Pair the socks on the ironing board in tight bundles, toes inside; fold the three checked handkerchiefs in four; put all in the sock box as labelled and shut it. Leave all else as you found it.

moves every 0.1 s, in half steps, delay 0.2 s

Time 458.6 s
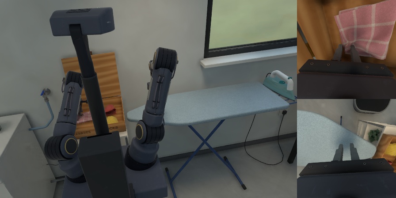C532 R500679528500600500407500464020e509585458 L357722565492591540497540409023e394618490

L492498521
L492496521
L493496517
L495496510
L498490504
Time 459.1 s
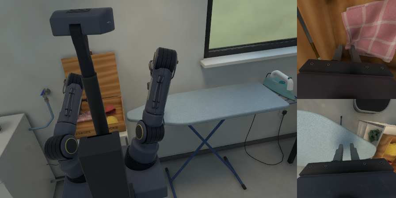C532 R500679528500600500407500464020e509585458 L355722571492591540497540408023e394622493

L500482500
L504470500
L504466498498500498500
L506462494494496496500
L507464487490492495500
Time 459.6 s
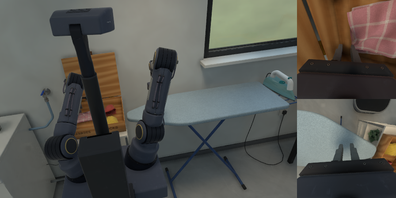C532 R500679528500600500407500464020e509585458 L356716571492591540497540408023e395620491

L513464481490490495500
L514464471488490495500
L515462461488490495500
L519458454488490495500
L522456444488490495500
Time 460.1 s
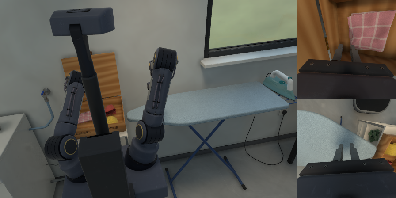C532 R500679528500600500407500464020e509585458 L359707566494595530507530405023e399616488

L523456438487490493500e528468468
L527456432487490493500
L527458434488492495500
L517472457492496497500
L505488482496498498500
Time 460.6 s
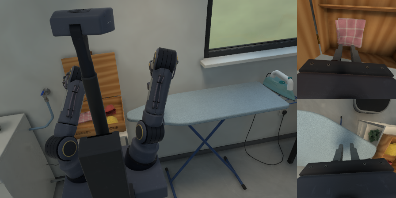C532 R500679528500600500407500464020e509585458 L366696550497598519517519403023e406606478

hold
hold
hold
B494500500
B484500500
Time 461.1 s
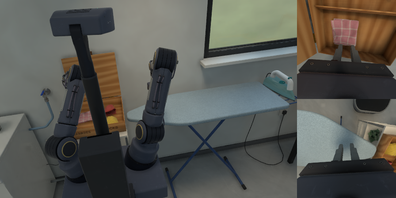C532 R500679528500600500407500464020e509585458 L366694548497598517518517403023e407605477

B472500500
B461500500
B451500500
B445500501
B439500501
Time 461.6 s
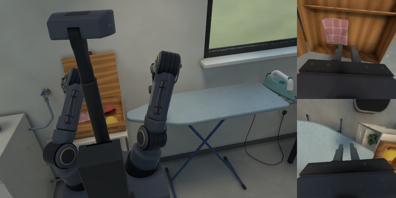C532 R503679511500600500407500464020e512585441 L369694532497598517518517403023e410605460

B434499500
B433499500
B433500501
B436500501
B441500500
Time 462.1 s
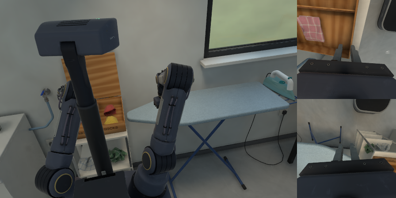C532 R510679478500600500407500463020e519585408 L376694498497598517518517403023e416605427

B446500500
B455500500
B465500500
B477500500
B488500500
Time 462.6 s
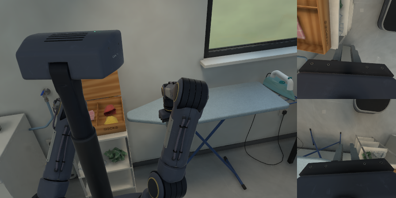C532 R515679452500600500407500463020e524585383 L381694472497598517518518403023e421605402

hold
hold
hold
hold
hold
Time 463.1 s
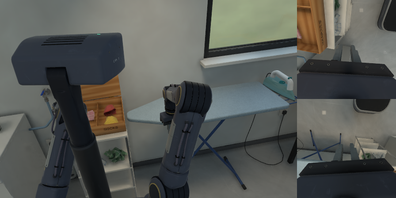C532 R515679450500600500407500463020e524585380 L382694470497599517518517403023e422605399

R500502498 L500502498
R498508498e498510504 L498508498e500512502
R498516498e498518502 L498516498e500520502
R500524498e500528500 L500524498e498528500
R500530498e500534502 L500530498e498534500
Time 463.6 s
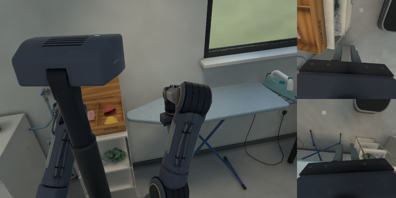C532 R515681450500600500407500463020e524587380 L381696469497598517518517403023e422607399

R500538498e498540502 L500538498e500542502
R500544498e498542504 L500546498e500546504
R498552498e497544508 L500554498e498548506
R500550498e496542506 L498550498e498546504
R500544496e498544502 L498544498e500544502
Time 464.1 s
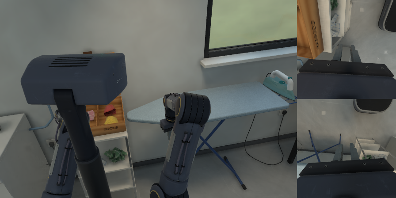C532 R515693450500600500407500463020e524597381 L382708469497598517518517403023e422618399

R500538498e500542500 L500536498e500542500
R498538498e500542502 L500538498e500542500
R498540498e498542502 L500540498e500542502
R500538498e498542502 L500540498e500542502
R500542498e498544502 L500542498e500544502
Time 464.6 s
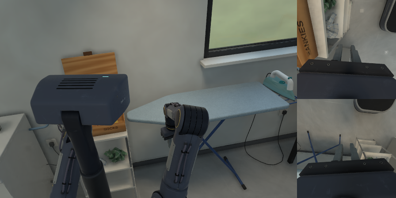C532 R515703450500600500407500463020e524606381 L382718469497598517518517403023e422627399

R500540498e500544502 L498540498e500544500
R500540498e500542502 L498540498e498544502
R500540498e500542502 L500540498e500544500
R498540498e498542502 L500540498e500544500
R498540498e498542502 L500542498e500544502
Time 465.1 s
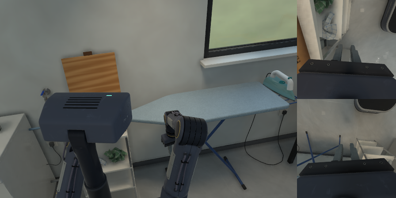C532 R515716450500600500407500463020e524619381 L382731469497598517518517403023e422640399

R500540498e498542502 L500540498e498542502
R500538498e500542502 L500538498e500542500
R500540498e500542502 L498540498e500544502
R500538498e498540502 L500540498e500542502
R498540498e498542502 L500540498e498542500
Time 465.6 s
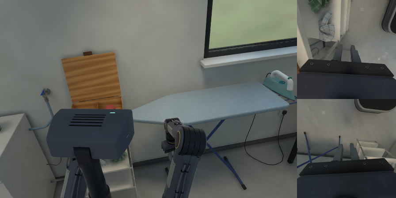C532 R515727450500600500407500463020e524631381 L382741469497598517518517403023e422651399

R498538498e500542500 L500538498e498542500
R500540498e500544500 L500540498e500544502
R500540498e500542502 L500540498e500544502
R500542498e498542502 L500542498e500544502
R500542498e498542502 L498542498e500544502
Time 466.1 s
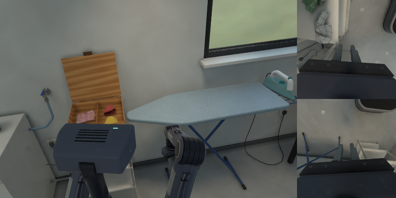C532 R515738450500600500407500463020e524642381 L382753469497598517518517403023e422663399

R498540498e498542502 L498540498e498544502
R500540498e500544502 L500542498e498544502
R500542498e500544502 L500542498e500544502
R500540498e498542502 L500540498e500542502
R498536498e498540500 L500536498e500540500
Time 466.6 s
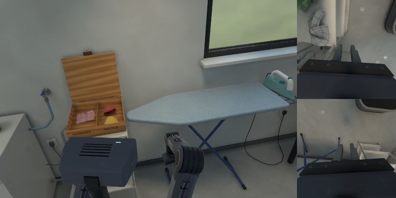C532 R515749450500600500407500463020e524653381 L382764469497598517518517403023e422674399

R498528498e502540496 L500530498e500540498
R500520498e502534496 L498520500e500532498
R500512498e500520500 L500512500e500520500
L500504498
hold
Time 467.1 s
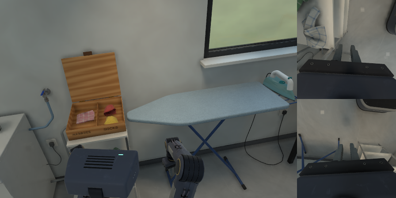C532 R515756450500600500407500463020e525662380 L382771469497598517518517403023e422683399

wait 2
R500500498
L500502500500502500506
L498504506502514506500
L499508514503526512500
L501510518505532514500
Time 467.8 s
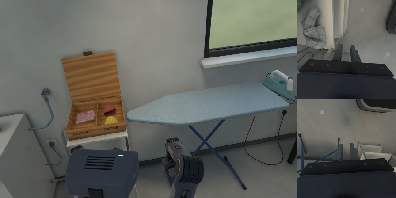C532 R515757450500600500407500463020e525662380 L382772470497598517516518403023e422683399

L499512518505534514500
L499510518505532512500
L499510518503532514500
L499510518503532514500
L499512518505532514500
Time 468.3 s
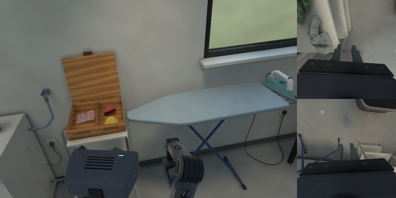C532 R515757450500600500407500463020e525662380 L382775474492597522488521403029e422684400

L497512518505534514500
L499510518505532514500
L499510518505532512500
L499510518505532512500
L499510518505532514500
